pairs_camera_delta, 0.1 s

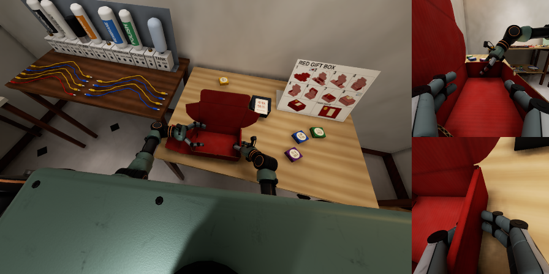R 189 41 782, -24 -29 93, 96 5 26, 6, tips 0 -15 144, 12 9 144, -12 8 145. L -19 -10 732, 99 11 2, -9 92 -38, 86, tips 0 52 145, 12 -50 147, -12 -51 147. Base. Camera 739, 0 -47 -88

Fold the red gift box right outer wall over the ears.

R: position x=-1 y=+10 z=+11 rotation rx=+1.5 ry=-1.6 rz=-2.0 grip=-6 thumb thumb_x=+0 thumb_y=+2 thumb_z=-1 index index_x=+0 index_y=-1 index_z=-1 middle middle_x=+0 middle_y=-2 middle_z=-1 | L: position x=+1 y=+0 z=+2 rotation rx=-0.2 ry=+0.2 rz=-0.1 thumb thumb_x=+0 thumb_y=+0 thumb_z=+0 index index_x=+0 index_y=+0 index_z=+0 middle middle_x=+0 middle_y=+0 middle_z=+0 | base forward=+0 left=+0 turn_left=+0.0
